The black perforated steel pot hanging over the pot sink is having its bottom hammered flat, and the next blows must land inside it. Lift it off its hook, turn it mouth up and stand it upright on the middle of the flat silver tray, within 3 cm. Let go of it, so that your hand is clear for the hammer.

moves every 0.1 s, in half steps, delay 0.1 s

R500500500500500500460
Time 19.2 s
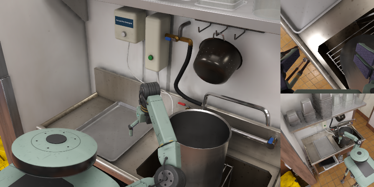C530 R505710522492599514594503533120e528699439

R496496498
R488492497502502500500
R478484494506502498500
R469476488510504497500
R471466484516506497500
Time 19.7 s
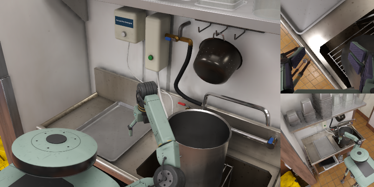C530 R503709522492598516595502532100e527698439

R485460483522508497500
R501456484526508494500
R511452483530510494500
R517448483532512494500e503516462
R519448483532512494500e506520466
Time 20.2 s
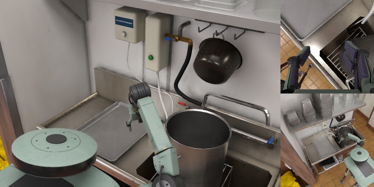C530 R500697517500593537597491524080e525697428

R521448483532512492500e503518462
R519448483532512492500
R519448483532512494500
R521450483532512494500
R525448484534512492500
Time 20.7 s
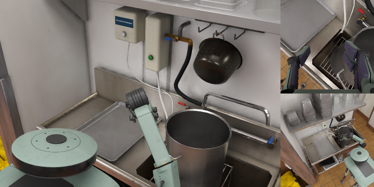C530 R506681512513575565597478506080e525701418

R527446488534512492500e507522481
R532444494532512494500e509522491
R538446497532512494500e505518488
R544444499534512492500e503518484
R546442501534512492500e505520486
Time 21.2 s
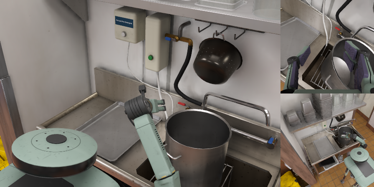C530 R514666509526550582595472487080e526706412

R550442505532512492500
R553442506534514492500
R555442506534514492500
R555442508534512492500
R555448512532510494500
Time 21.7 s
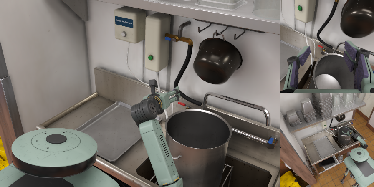C530 R529650510540521589590471467080e527711409

R559448518532512494500
R560452524530512492500
R560454528530510492500
R566458532530510494500
R567462536528512494500
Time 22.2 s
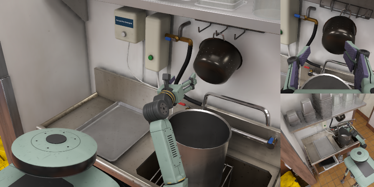C530 R545636516549493587584477451080e530714413

R561466536526510494500
R554468534524508494500
R550472529520508495500
R540480523516506497500
R527486516512504497500
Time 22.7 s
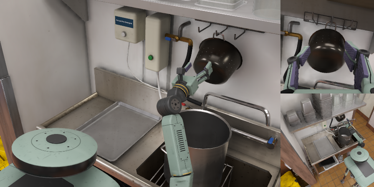C530 R560628524555474580579484441080e534717422

R519490513508504497500
R511494507506502500500
hold
hold
hold
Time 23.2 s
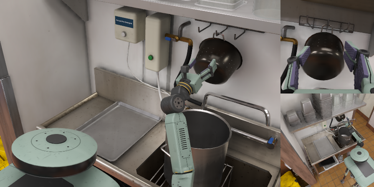C530 R564625526556468576577487438080e535718427

hold
R500490500e502492504
R500474500e502476504
R498458500e500458502
R498448498e498450500
R500446500e496448502
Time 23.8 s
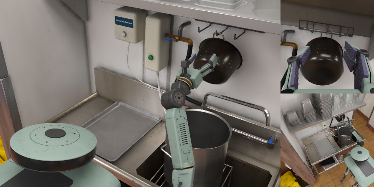C530 R564618526556468576577487438080e536713427

R502456500e498456502
R500462500e500462500
R500470500e502470498
R500484500e504482496
hold
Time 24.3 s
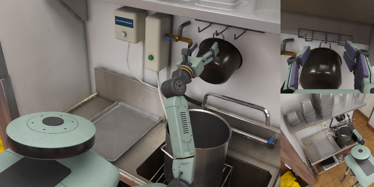C530 R564607526556468576577487438080e535701427

R502502500
hold
hold
R502498506
R509498515500500498500
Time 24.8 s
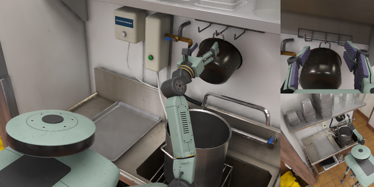C530 R564608526556468576577487438080e536701427

R520498529
R529496540502502498500
R534496552504502498500
R538496560504500498500
R540498559504500498500
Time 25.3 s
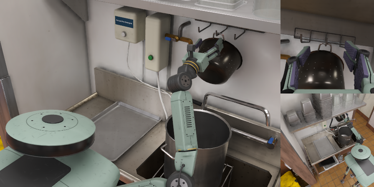C530 R572607537556466576577487437080e536700435

R538496556
R531496548504500498500
R527496542
R522500533
R516498523
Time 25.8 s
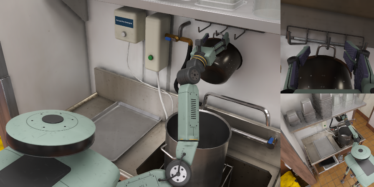C530 R580606550555463575577487437080e536699448

R509498513
R507500508
R504500504
hold
hold
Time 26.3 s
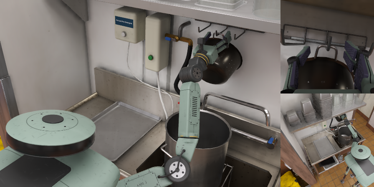C530 R583605553555463575577487437080e535698451

hold
R500502500500500500460
R498502500500500500460
R500500500500500500460
R500500500500500500460
R500500502500500500460
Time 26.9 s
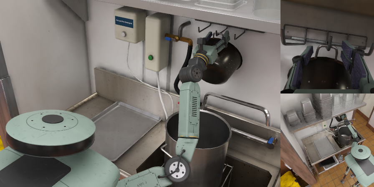C530 R583606553555463575577487437063e535698451

R500500502500500500460
R500500500500500500460
R500500500500500500490
R500500500500500500490
R500500500500500500490
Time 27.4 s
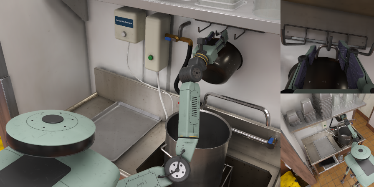C530 R583605553555463575577487437051e535698451

hold
hold
R500500500498504498500
R498498498494506498500
R498496496490510497500
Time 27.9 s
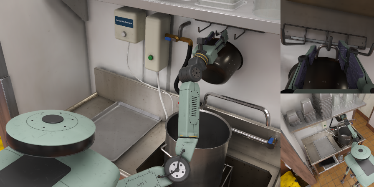C530 R583605553556463574575486436051e535698452

R498496494489514493500
R498494494487516493500
R496492494487514493500
R496490494485514493500
R496490494485516493500e485468493
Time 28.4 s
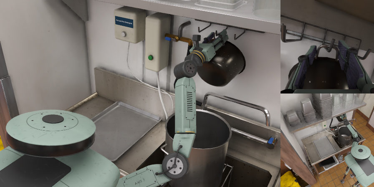C530 R582605552564469570566474429051e533692450

R496492494485516493500e483466491
R496490494483514493500
R498490494484514495500
R496490494486514495500e489482511
R496492496483514493500e493492520
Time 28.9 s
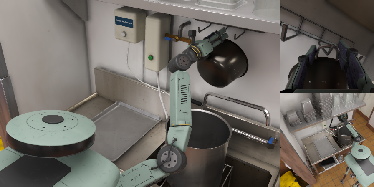C530 R582603551571474565555462426051e529684449

R496492498484514495500e489486517
R496490496483514493500e487480509
R493490492483512491500e489486509
R493490492481510491500e493492515
R494492494481508493500e493490511
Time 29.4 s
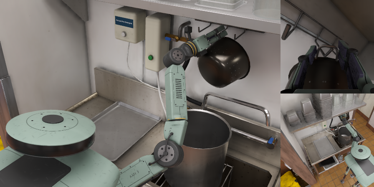C530 R580601549578480559541446427051e526680452

R492490495485506493500
R491492493492504495500
R489494491494502498500
R487496491
R485496487
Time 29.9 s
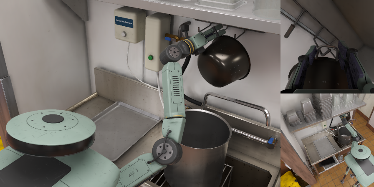C530 R579600548580482557536438430051e525678453

R483498485498500498500e506510496
R483500481500498498500e514524501
R479502479504494500500
R472502478508490499500
R466502474510488499500
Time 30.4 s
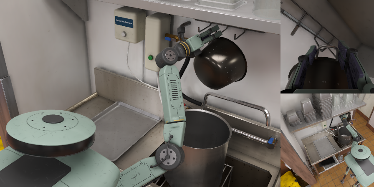C530 R573600543579481559538440429051e527681451

R466504474512486499500
R464504474514484499500
R460504477514486499500
R453506483514488499500
R442506496512492499500
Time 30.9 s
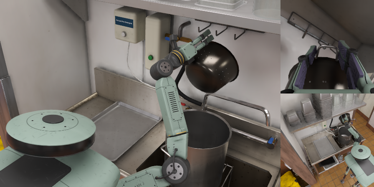C530 R564602537571473565547449427051e533690444

R428506507512494499500
R417506516510498499500
R409508524510500497500
R404508535510500497500
R405510541508500499500
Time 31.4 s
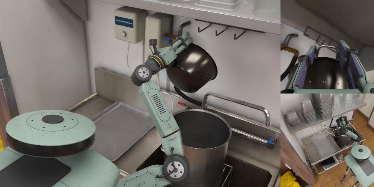C530 R541604540569464563549459423051e533692447

R407510544506498500500
R405512549504496500500
R409514552502494500500
R412516556500494500500
R418520556500492500500
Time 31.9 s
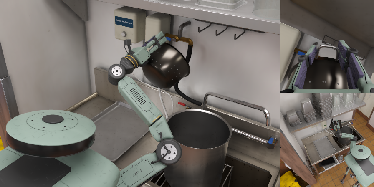C530 R516609554567462563552464423051e528685461

R420526558498492502500
R422532559496492502500
R422536559496492502500
R428542557494490502500
R430548557494490502500
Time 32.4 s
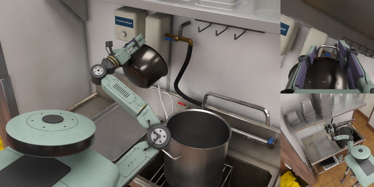C530 R494617570564464568558465427051e519681477

R432554561494492502500
R434556563492492503500
R440560560492492505500e469504544
R446562558494494502500e468500536
R448568558494496502500e466496532
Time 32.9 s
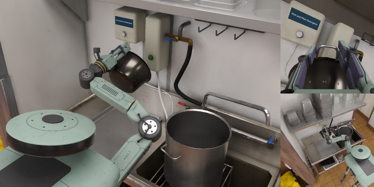C530 R477633587560470574565464433051e510682491

R454570557494496502500e464496531
R458570557494498500500e464496531
R462572557494500500500e462498533
R465566552494500502500e462500531
R469562548e464502529
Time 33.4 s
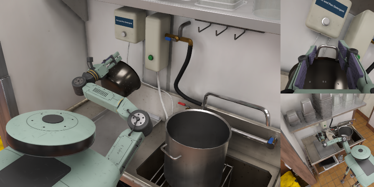C530 R465653603559474576567463435051e501682501

R475548538e471502522
R480538529496500500500e477504518
R487526519e485504513
R493514513e490502507
R496506506e496498500
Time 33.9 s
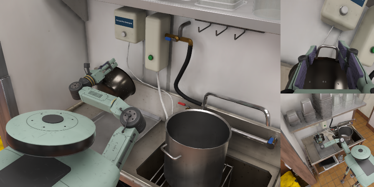C530 R459665612560476576567463436051e493684507

hold
hold
R500496498498500500500
hold
R500500500
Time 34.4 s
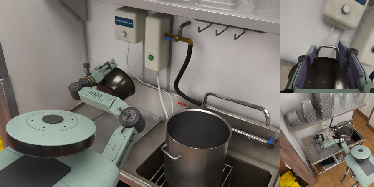C530 R459666612560476577567463436051e492683508

R504510504
R507524508e502502500
R511544513e500500500
R515560517e498502502
R518574523e496504504
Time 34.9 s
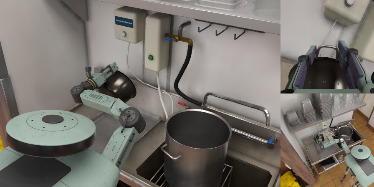C530 R461673615560476577567463436051e492684508

R520578525e492504507
R520576523496502498500e491504509
R519574521e489506511
R515566517e489506511
R513554513e491506509
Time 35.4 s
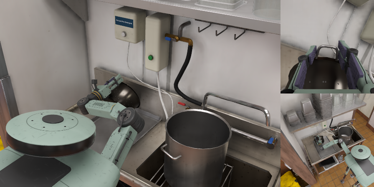C530 R466694621560476576567462436051e490686511

R511538511494500502500e494506506
R509524511492500505500
R511514513490500505500
R513512517488500507500
R511512515490500505500
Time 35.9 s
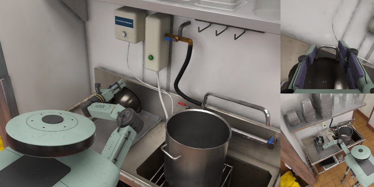C530 R469702625561482577568462437051e489688512

R507510510494500502500
R502510504496500500500
hold
R500508500
hold
R500510500500500500511
hold
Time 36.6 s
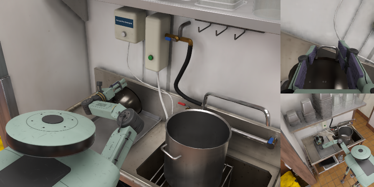C530 R471703626561486578569461438051e490689512

hold
hold
hold
hold
R500500498
R496498496
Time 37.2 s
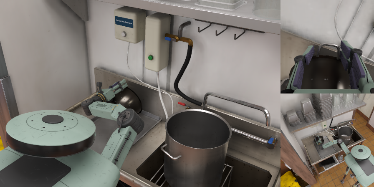C530 R471704626561486578569461438062e490689513

R491496491
R487494485498500498500
R485492481496500494461
R487490483487502483500
R489486489474506470500e498488494
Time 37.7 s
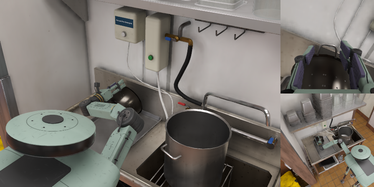C530 R468703623561486578568459439061e490687511

R492484497463508456500e502498498
R496486500456510447500e504504500
R498486500454510443500e504504500
R498488500454510443500e502500500
R502496502452510441500e502502500
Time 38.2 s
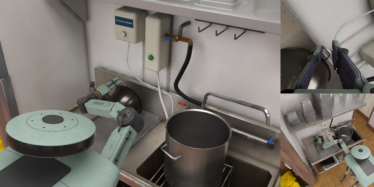C530 R466699622561488578538418457023e490686511

R502504502452510443500e500500500
R504508500454508443500e500500500
R502508500458508447500e502504502
R502508500467506458500e504510504
R502504500478504473500e500504502
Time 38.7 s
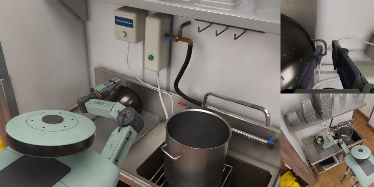C530 R466700622562490578482402502023e490686511

R502502500489502487500
hold
hold
R502498502500502500500
R504498506
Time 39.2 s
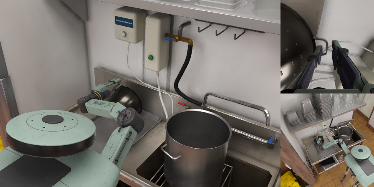C530 R467700622562490578474404509023e490687511

R509498511
R511498517
R513496519
R513498517
R511498513
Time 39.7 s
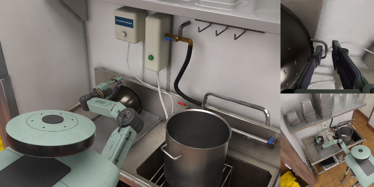C530 R469699625563490577474404509023e489688512

R507500508
R502500504
hold
hold
R500500500498500500477
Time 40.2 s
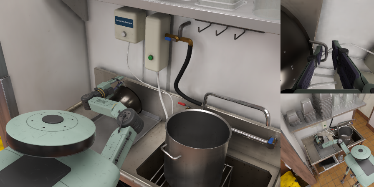C530 R471699628563490577474404509023e490688512

hold
hold
hold
hold
hold
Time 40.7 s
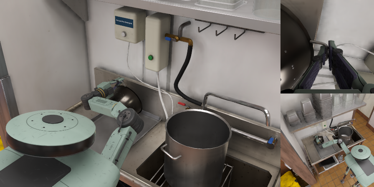C530 R471699628563491577474404510005e490688512

R500498498
R500498498500500498500
hold
hold
hold
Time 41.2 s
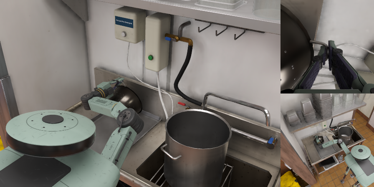C530 R471699627563491577474404509005e490688512

hold
R502496496502498500500
R503494492
R505490486504500504500
R505486480507500508500
R506486474509498507500
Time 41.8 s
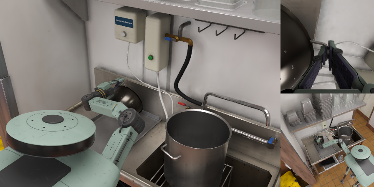C530 R472698626563490577476403507005e491688511

R508486471511498507500
R510488471511498509500
R506488472509498509500
R508490471509498507500e529506484
R508490471509496507500e535520488
